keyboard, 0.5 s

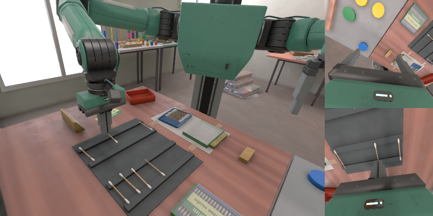R -144 302 400, -1 100 0, -70 -1 -71, 3. L 310 139 257, 0 100 0, -94 0 35, 110. Camera 351, 3 49 87, 100 -6 0

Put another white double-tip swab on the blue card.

R> d85 r3 w70 i1 q4 j1 z3
